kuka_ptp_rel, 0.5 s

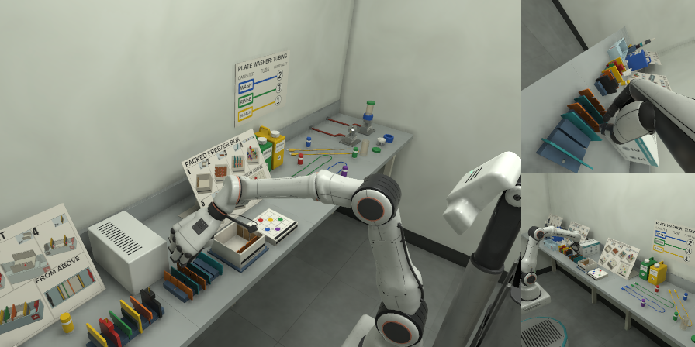R joints -8 16 96 31 56 -131, 676 209 86, 43 -1 -90, 0 100 -1, 0, tips 21 53 176, 23 80 178, 9 62 106, -14 57 94, -31 56 84. Torso joints 329. Base. Camera -37 800 945, 51 -69 -50, -79 -62 4

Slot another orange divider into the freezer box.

PTP_REL {A1 0.05, A2 0.88, A3 1.30, A4 1.99, A5 -1.73, A6 -1.69}
